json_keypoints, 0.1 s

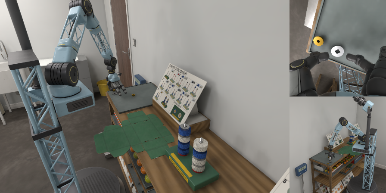R 502 365 42, -1 -1 -100, 20 -98 1, 47, tips 0 -36 158, 30 124 157, 0 34 160, -30 124 157. Base. Camera -86 -1053 740, 48 75 -45, 83 -56 -5
{"arm": {"points": [503.1, 365.5, 161.7, 495.5, 397.7, 41.6, 509.2, 331.7, 41.9], "thumb": [0.0, -36.5, 158.1], "index": [30.3, 124.2, 157.3], "middle": [0.0, 34.2, 160.2], "ring": [-30.3, 124.2, 157.3]}, "base": [0.0, 0.0, 0.000]}

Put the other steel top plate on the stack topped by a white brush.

{"arm": {"points": [501.7, 365.0, 142.4, 494.3, 397.5, 22.3, 507.9, 331.4, 22.5], "thumb": [0.0, -36.7, 158.2], "index": [30.3, 124.0, 157.6], "middle": [0.0, 34.2, 160.1], "ring": [-30.3, 124.0, 157.6]}, "base": [0.1, -0.1, 0.000]}
